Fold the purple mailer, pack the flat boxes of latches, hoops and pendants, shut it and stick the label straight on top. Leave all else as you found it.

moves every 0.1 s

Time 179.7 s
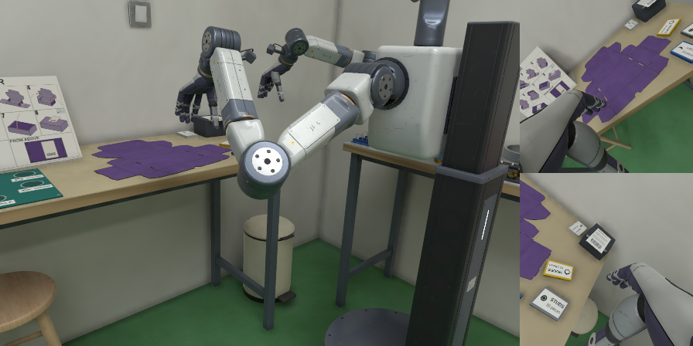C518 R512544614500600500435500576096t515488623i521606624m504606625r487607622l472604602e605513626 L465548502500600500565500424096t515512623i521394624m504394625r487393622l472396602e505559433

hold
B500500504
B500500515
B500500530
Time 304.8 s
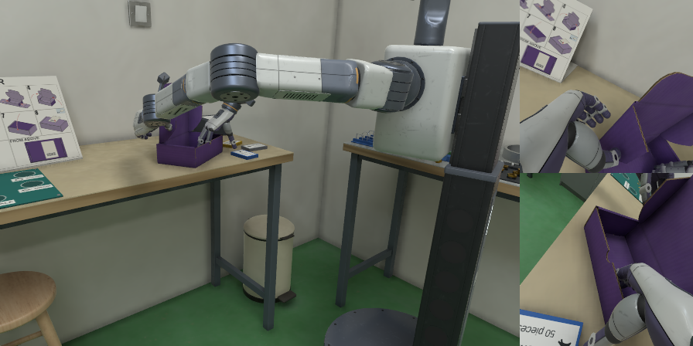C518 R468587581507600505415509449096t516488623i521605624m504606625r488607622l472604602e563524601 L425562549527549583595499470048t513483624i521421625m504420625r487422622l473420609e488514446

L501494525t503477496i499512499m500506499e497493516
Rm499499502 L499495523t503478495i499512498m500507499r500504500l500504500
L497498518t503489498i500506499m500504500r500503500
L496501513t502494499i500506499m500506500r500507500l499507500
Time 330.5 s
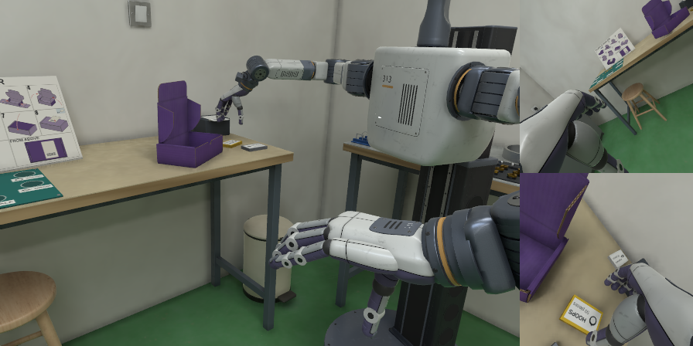C518 R474567617500600500410500544078t515500625i521593626m504593625r487594622l473593608e575521633 L523565343464589527573545448096t515512623i521396625m504393626r487393622l473399604e621517360

hold
R500522499500501500500
R500542498
R500542499
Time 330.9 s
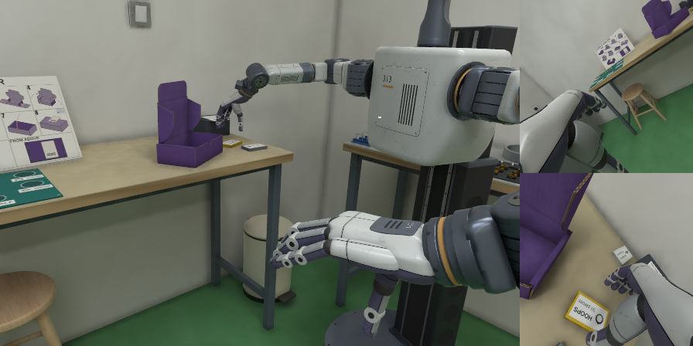C518 R474574616500600500411500545078t515500625i521593626m504593625r487594622l473593608e575520633 L523565343464589527573545448096t515512623i521396625m504393626r487393622l473399604e621517360

R500531499
R501524499e496503500 Le501500500
R501519500
R500510500
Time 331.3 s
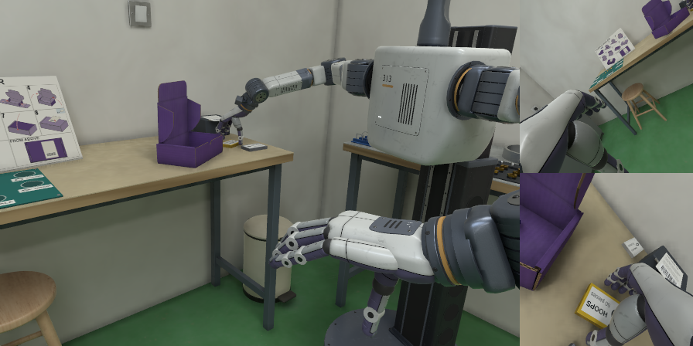C518 R474588616500600500411500545078t515500625i521593626m504593625r487594622l473593608e573520633 L523565343464589526573545448096t515512623i521396625m504393626r487393622l473399604e621517360

hold
R500500500
Rt500504500i500496500m500495501r500496500l500495502
hold
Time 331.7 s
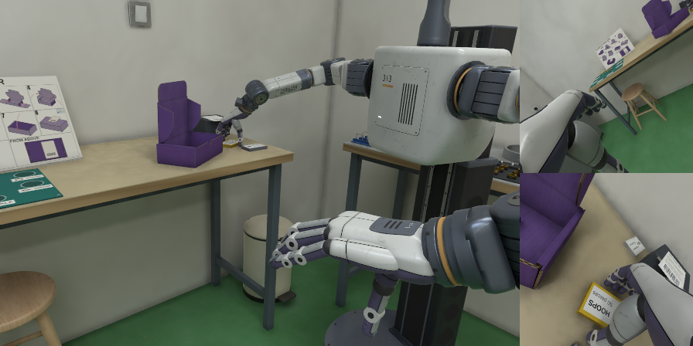C518 R474589616500600500411500545074t515502625i521591626m504591626r488592622l473591609e573520633 L523565343464589527573545448096t515512623i521396625m504393626r487393622l473399604e621517360

Rt500504500i500496500m500495500r500496500l500495501
Rt500504500i500496500m500495500r500496500l500496500
Rt500504500i500496500m500495500r500496500l500497500
Rt500504500i500496500m500495500r500496500l500496500
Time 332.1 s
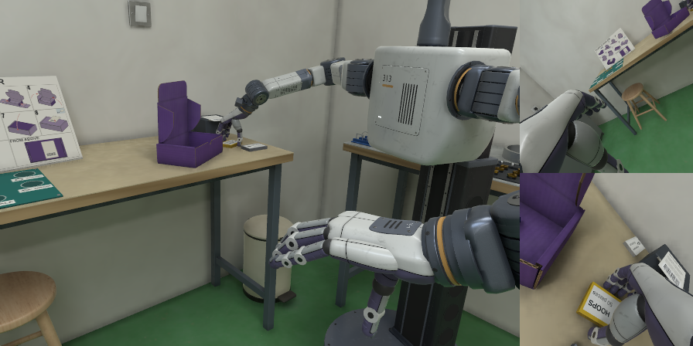C518 R474589616500600500411500545063t515507625i521586626m504584626r488587622l473585609e573520633 L523565343464589526573545448096t515512623i521396625m504393626r487393622l473399604e621517360

Rt500504500i500496500m500495500r500495500l500496500
Rt500504500i500496500m500495500r500495500l500496500
Rt500504500i500496500m500495500r500495500l500496500
Rt500504500i500495500m500494500r500495500l500496500
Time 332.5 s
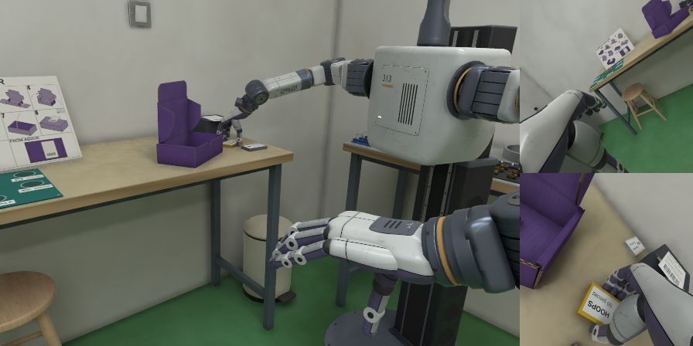C518 R474589616500600500411500545054t515511625i521581626m504579626r488581622l473579609e573520633 L523565343464589526573545448096t515512623i521396625m504393626r487393622l473399604e621517360

Rt500499500i500495500m500499500r500495500l500496500
Rt500499500i500495500r500495500l499496500
Rt500501500i500499500m500499499r500494500
Rt500509499i500498499m500497499r500499500
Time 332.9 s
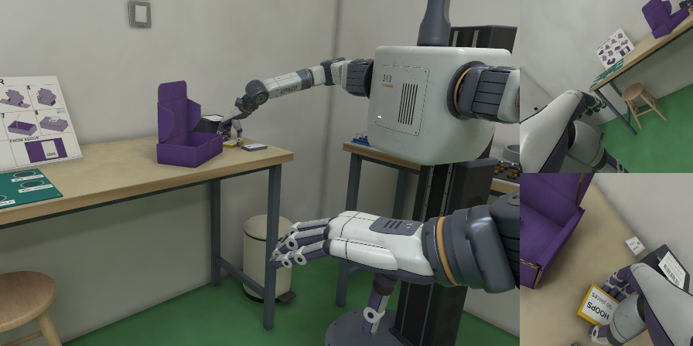C518 R474589616500600500411500545054t515509625i521577626m504578626r488576622l472575609e573520633 L523565343464589526573545448096t515512623i521396625m504393626r487393622l473399604e621517360

Rt501517498i500495499m500495499r500499499
Rt501519498i500492499m500495499r500496499
Rt500517498i500491499m500494499r500496499
Rt500518498i500489499m500493499l500498500
hold
Rt499518498
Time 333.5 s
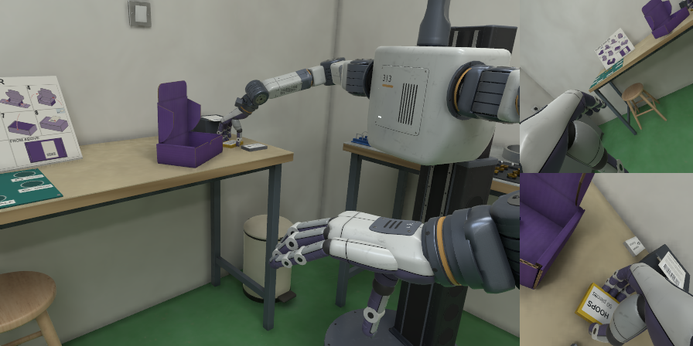C518 R474589616500600500411500545050t516512624i521577625m504577625r487576622l472574609e573520633 L523565343464589526573545448096t515512623i521396625m504393626r487393622l473399604e621517360

hold
R500497500
R500478500
R500458499
R499450491500499500500
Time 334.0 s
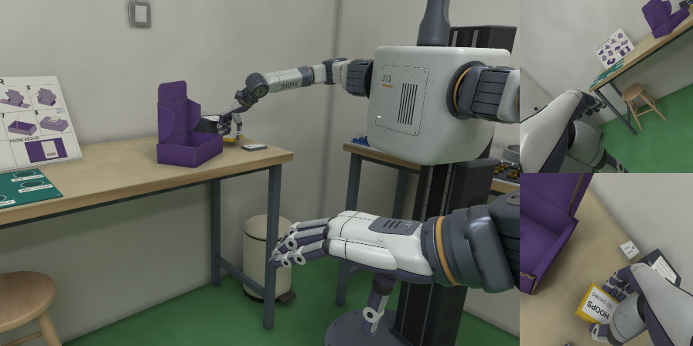C518 R474580616500600500411500545050t516511624i521576626m504576625r487576621l472573609e574520633 L523565343464589526573545448096t515512623i521396625m504393626r487393622l473399604e621517360

R496454480500498500500e493502500
R492470466500496500500e481504498
R489485455500494500500
R486493450500494499500
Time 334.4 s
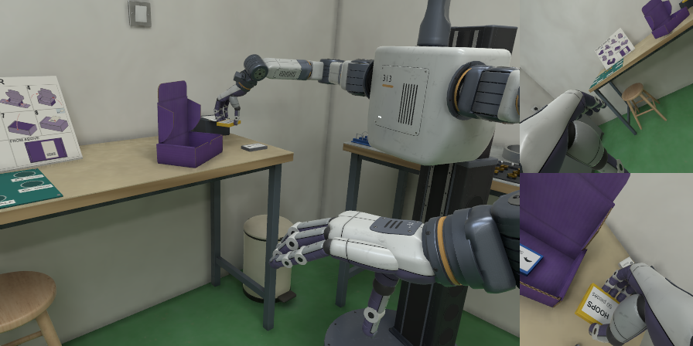C518 R471566603499600500408499540050t516511624i521576626m504576625r487576621l472573609e568520633 L523565343464589526573545448096t515512623i521396625m504393626r487393622l473399604e621517360

R484496449500495499500
R480499452500495500500
R475502454500496500500
R471504456500497500500
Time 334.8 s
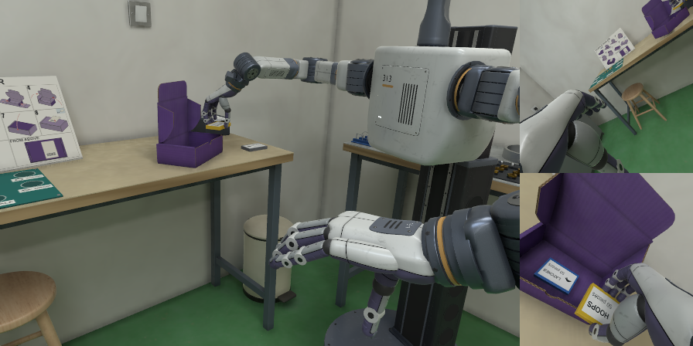C518 R463565581500600500406500534050t516511624i521576626m504576625r487576621l472573609e550520628 L523565343464589526573545448096t515512623i521396625m504393626r487393622l473399604e621517360

R469506458500497500500
R469512467
R471519477499498500500
R476525489
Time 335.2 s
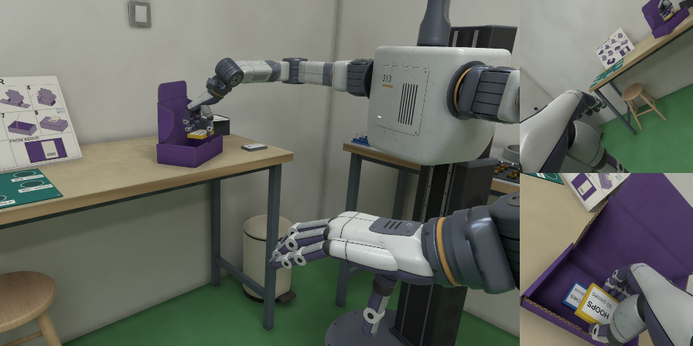C518 R450570566501600500405501530050t516511624i521576626m504576625r487576621l472573609e532521619 L523565343464589526573545448096t515512623i521396625m504393626r487393622l473399604e621517360

R483526497
R490523501500500501500
R496519501
R499517501
